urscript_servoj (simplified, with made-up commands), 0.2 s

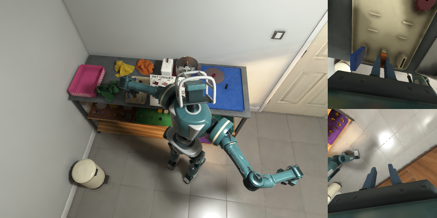R joints 81 120 -98 89 -85 74 -37, 150 -675 149, 0 0 -100, 10 -99 0, 33. L joints 62 127 -117 98 106 -40 -6, 26 633 59, -1 0 -100, 56 -83 -1, 11. Torso joints 493. Base. Camera -551 -344 1578, 36 38 -85, 67 -74 -4
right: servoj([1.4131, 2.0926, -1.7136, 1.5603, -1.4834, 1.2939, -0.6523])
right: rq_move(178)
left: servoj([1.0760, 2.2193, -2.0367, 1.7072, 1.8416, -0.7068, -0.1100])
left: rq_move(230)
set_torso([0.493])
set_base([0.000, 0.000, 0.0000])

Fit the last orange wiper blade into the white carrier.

right: servoj([1.4134, 2.0920, -1.7146, 1.5584, -1.4827, 1.2934, -0.6538])
left: servoj([1.0423, 2.2730, -1.9595, 1.7449, 1.8513, -0.7611, -0.1171])
left: rq_move(255)
set_base([0.000, 0.000, 0.0002])
